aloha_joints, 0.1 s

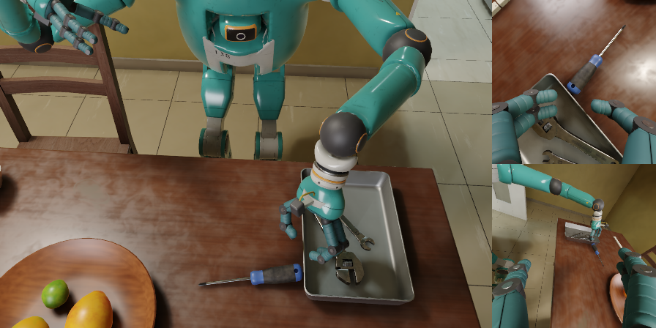R joints 53 67 28 115 -60 87 -134, 437 -230 325, 24 86 -44, 93 -7 36, 126, tips 0 -75 146, 12 74 147, -12 74 147. L joints 104 51 -62 65 -101 70 -98, 734 167 82, 38 -18 -91, -69 -71 -14, 44, tips 0 31 129, 12 -30 131, -12 -30 130. Torso joints 356. Camera 1101 83 754, -64 -4 -77, -6 100 0
[1.822, 0.893, -1.089, 1.143, -1.771, 1.223, -1.714, 0.35, 0.000, 0.031, 0.129, 0.012, -0.030, 0.131, -0.012, -0.030, 0.130, 0.931, 1.167, 0.484, 2.012, -1.050, 1.524, -2.339, 1.00, 0.000, -0.075, 0.146, 0.012, 0.074, 0.147, -0.012, 0.074, 0.147, 0.356]

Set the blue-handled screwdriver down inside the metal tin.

[1.803, 0.884, -1.069, 1.127, -1.748, 1.159, -1.888, 0.35, 0.000, 0.031, 0.129, 0.012, -0.030, 0.130, -0.012, -0.030, 0.130, 0.931, 1.167, 0.484, 2.012, -1.050, 1.524, -2.340, 1.00, 0.000, -0.075, 0.146, 0.012, 0.074, 0.147, -0.012, 0.074, 0.147, 0.356]
